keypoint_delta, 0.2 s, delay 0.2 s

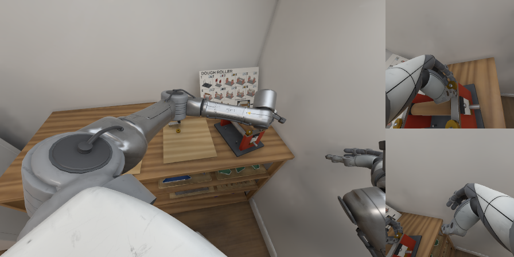R 464 382 239, -11 70 70, 99 1 15, 50, tips 13 18 134, 25 84 135, 6 84 136, -11 84 132. L 359 522 496, 0 100 0, -74 0 -68, 18, tips 16 -33 134, 27 -68 136, 6 -66 135, -11 -45 61. Base. Head 36 47. Camera 689, 0 73 68, 100 0 0

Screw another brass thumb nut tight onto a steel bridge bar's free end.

R500500500504500501495500499t500500500i500500500m500500500r500500500 L500500500508500515490500484t503458480i495525489m500521489r500498499 B500500500 E499500
